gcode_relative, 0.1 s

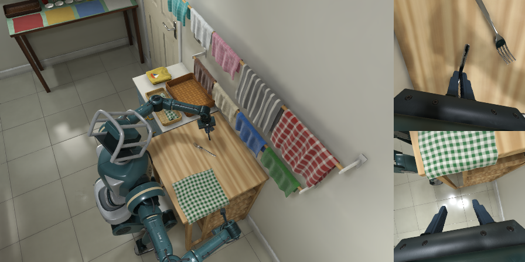R 330 -454 98, -1 34 -94, 100 0 -1, 60. L 606 138 54, 15 -4 -99, -94 29 -15, 6. Base. Camera -7 -730 1510, 31 50 -81, 88 -48 3

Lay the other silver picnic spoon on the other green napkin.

T2 G91 G1 X-11.9 Y-13.1 Z4.1 A0.0 B0.0 C0.0 S4.4
